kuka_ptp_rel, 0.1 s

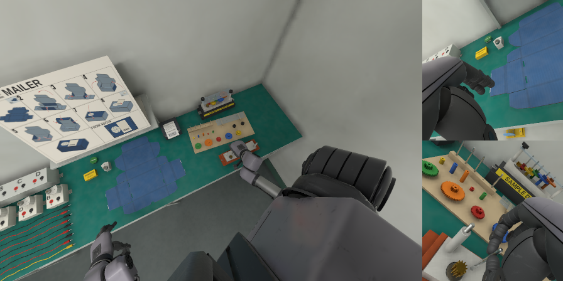R joints -37 2 106 -29 -34 44, 266 -328 878, 7 -7 -100, 92 -39 9, 0, tips 16 37 108, 21 52 109, 5 45 63, -12 43 56, -28 40 50. L joints -20 24 124 14 -66 14, 381 347 1005, 0 0 -100, -100 0 0, 96, tips 15 12 123, 26 -105 124, 5 -106 125, -16 -106 122, -40 -102 103. Torso joints 640. Base. Camera 197 -42 1727, 24 -27 -93, -74 -67 0

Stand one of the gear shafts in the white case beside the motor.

R: PTP_REL {A1 0.10, A2 0.00, A3 -0.41, A4 -0.23, A5 0.28, A6 0.28}
R: SET_thumb({thumb_x 0.2, thumb_y -1.2, thumb_z 1.2})
R: SET_index({index_x 0.0, index_y 0.6, index_z 1.5})
